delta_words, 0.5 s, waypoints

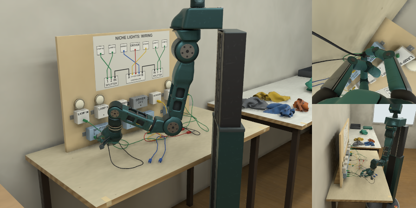R -257 639 1555, -44 62 65, -40 -78 48, 21, tips 0 29 105, 12 7 149, -12 7 149. Base. Camera 735, 0 28 96, 100 1 0

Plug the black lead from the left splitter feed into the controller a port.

R right 124 down 2 away 141 tipaway 3 ccw 3 tipright 3 close 15t500500500i482489488m518489488 B500500500
